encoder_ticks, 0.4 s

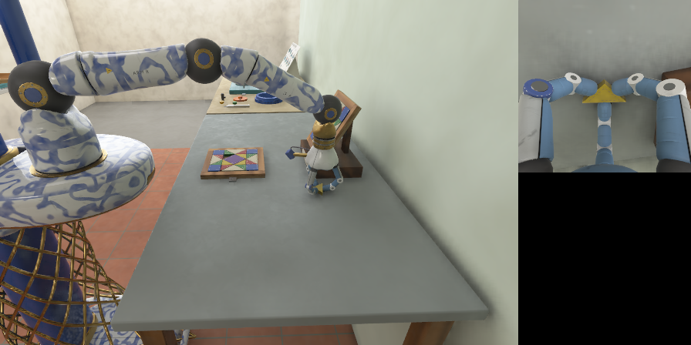R joints -15 77 -15 43 19 61 -47, 688 114 4, 0 4 -100, 66 75 4, 21, tips 0 -19 133, 16 9 133, -17 9 133. Torso joints 581. Base. Camera 505 -609 470, 1 87 -49, 100 -1 -1
1882,2929,1882,2534,2265,2740,1514,21,0,-19,133,16,9,133,-17,9,133,581,0,0,2048

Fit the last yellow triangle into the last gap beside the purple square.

1881,2913,1881,2553,2265,2739,1516,6,0,-18,131,13,7,130,-14,8,131,581,0,0,2048
